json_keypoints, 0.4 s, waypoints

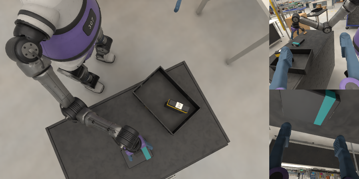R 585 -499 117, 36 -28 -89, 68 74 4, 90. L 478 115 340, -25 -97 -7, -97 24 6, 100. Camera 515 -379 1025, -5 16 -99, 95 32 0
{"right": {"points": [541.6, -464.5, 223.8, 547.9, -539.3, 115.1, 622.6, -458.0, 119.7]}, "left": {"points": [508.3, 230.5, 348.5, 420.4, 129.3, 343.8, 536.5, 99.9, 336.4]}}

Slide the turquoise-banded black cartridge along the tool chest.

{"right": {"points": [546.2, -493.8, 192.9, 539.4, -568.5, 84.1, 620.6, -493.8, 83.8]}, "left": {"points": [508.4, 230.6, 348.5, 420.5, 129.4, 343.8, 536.6, 100.0, 336.3]}}
